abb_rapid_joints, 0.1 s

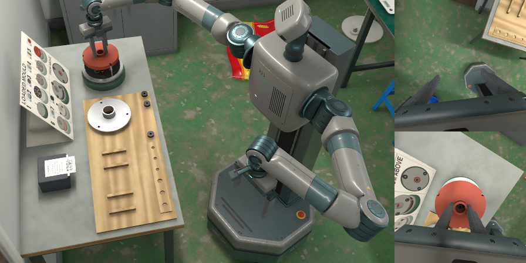R joints 74 87 -67 82 -92 97 -90, 459 -729 151, 0 0 -100, -100 9 0, 41. L joints 105 55 -78 122 -70 106 -110, 470 281 294, 0 0 -100, 0 -100 0, 128. Torso joints 681. Base. Camera 1098 757 1608, -39 -47 -79, -80 60 3
T_ROB_R: MoveAbsJ [73.7,87.0,-66.8,82.4,-92.0,96.6,-89.7], vmax, fine, tool0;
T_ROB_R: g_MoveTo 41.2;
T_ROB_L: MoveAbsJ [104.5,55.5,-77.6,121.9,-69.6,105.9,-109.8], vmax, fine, tool0;
T_ROB_L: g_MoveTo 128.0;
Set_torso [680.7];
Set_base [0.0,0.0,0.0];

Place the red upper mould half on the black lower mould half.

T_ROB_R: MoveAbsJ [73.0,87.1,-67.1,82.5,-91.9,95.6,-89.7], vmax, fine, tool0;
T_ROB_R: g_MoveTo 31.5;
T_ROB_L: MoveAbsJ [104.5,55.5,-77.5,121.9,-69.6,105.9,-109.8], vmax, fine, tool0;
Set_base [-0.1,-0.1,0.0];
